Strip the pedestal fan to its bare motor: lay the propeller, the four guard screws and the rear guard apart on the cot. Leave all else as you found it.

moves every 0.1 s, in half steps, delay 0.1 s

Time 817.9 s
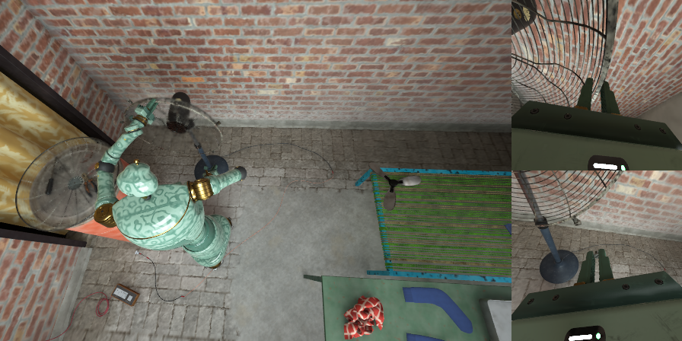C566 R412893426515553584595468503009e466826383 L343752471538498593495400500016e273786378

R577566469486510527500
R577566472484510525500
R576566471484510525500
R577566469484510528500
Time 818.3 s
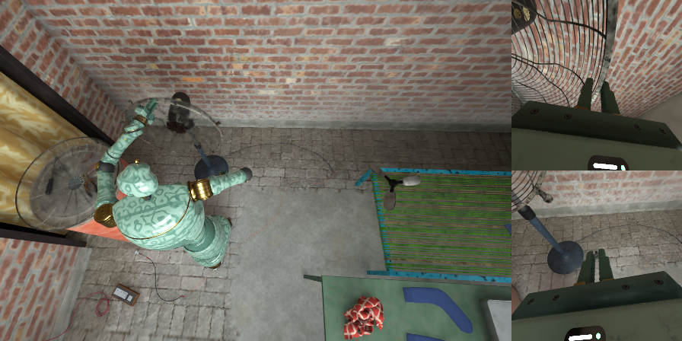C566 R427906421510562577599485499009e472822380 L343752471538498593495400499016e273786378

R573562471486510527500
R546536481491506516500
hold
hold
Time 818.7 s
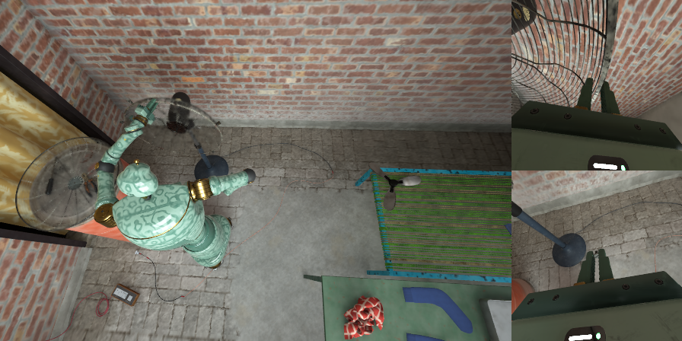C566 R439916416504569572600500494009e478818377 L344752471538498593495400499016e273786378

R497498500
hold
hold
L499494494
L498492489
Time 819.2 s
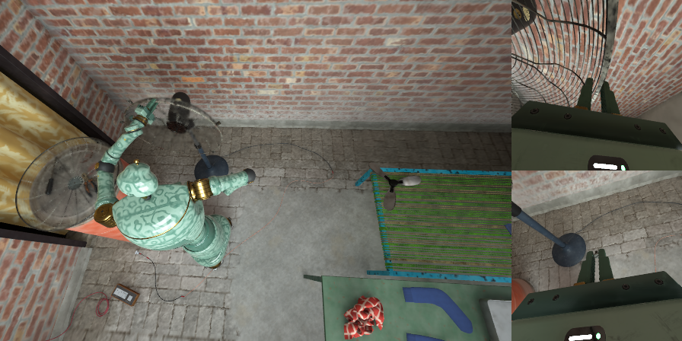C566 R439916417505569572600500494009e477818377 L343752470538498593495400499016e273786378

L499492484
L499492482
L500492480
L500492480502500501500
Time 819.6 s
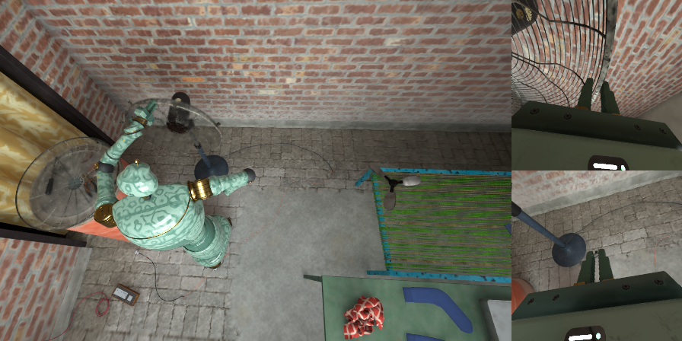C566 R439916417505569572600500494009e477818377 L343752467538498593496400500016e272787377

L499492477
L499490474500502500500
L500492473500502500500
L500492473500500500500
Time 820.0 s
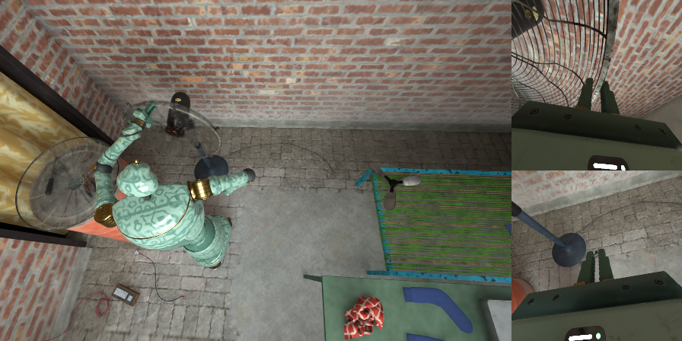C566 R439916417505569572600500494009e477818377 L343752463538502592497400503016e270786377

L501490471
L505488469500500500500
L512490469498500499500
L517492470
